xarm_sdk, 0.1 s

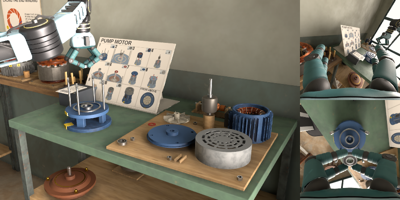R 520 -148 208, 0 1 -100, 100 -8 0, 7, tips 19 -12 109, 19 12 108, -19 12 108, -19 -12 108. L 412 366 264, 80 -60 -7, -55 -77 31, 112, tips 19 66 131, 19 -66 131, -19 -66 131, -19 66 131. Base. Camera 41 -1206 472, 56 77 -32, 81 -59 -1
right.set_servo_cartesian([519.5, -147.5, 208.3, -180.0, -0.5, 85.3])
right.set_gripper_position(54)
right.move_thumb(18.5, -11.6, 108.5)
right.move_index(18.6, 11.6, 108.3)
right.move_middle(-18.6, 11.8, 108.1)
right.move_ring(-18.6, -12.0, 108.2)
left.set_servo_cartesian([411.6, 366.2, 263.7, 102.7, -71.2, 41.0])
left.set_gripper_position(850)
left.move_thumb(18.6, 66.1, 131.0)
left.move_index(18.6, -66.2, 131.0)
left.move_middle(-18.6, -66.2, 131.0)
left.move_ring(-18.6, 66.2, 131.0)
base.move(0.0, 0.0, 0.0)

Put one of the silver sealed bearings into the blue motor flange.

right.set_servo_cartesian([519.0, -147.9, 204.4, -180.0, -0.5, 85.3])
right.set_gripper_position(0)
right.move_thumb(18.5, -10.0, 107.7)
right.move_index(18.6, 8.9, 106.8)
right.move_middle(-18.6, 9.0, 106.7)
right.move_ring(-18.6, -9.1, 106.6)
left.set_servo_cartesian([411.6, 366.5, 263.6, 102.7, -71.2, 41.0])
base.move(0.2, -0.1, 0.0)
